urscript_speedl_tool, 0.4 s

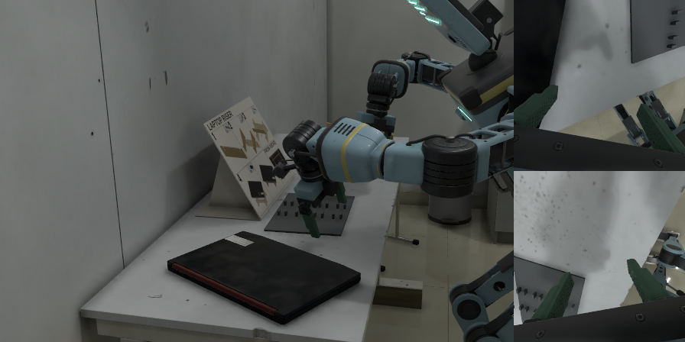R 324 499 1825, -17 98 -9, 96 19 20, 75. L 145 506 1329, 27 91 30, 59 -41 70, 110. Base. Camera 609, -1 28 96, 100 4 0

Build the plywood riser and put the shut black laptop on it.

speedl(in_tool([-0.221, -0.090, 0.031, 0.14, -0.10, -0.43]), a=5) # right
rq_move(55) # right
speedl(in_tool([0.001, -0.004, 0.004, -0.01, -0.01, 0.00]), a=5) # left
rq_move(0) # left
set_base([0.000, 0.000, 0.000])
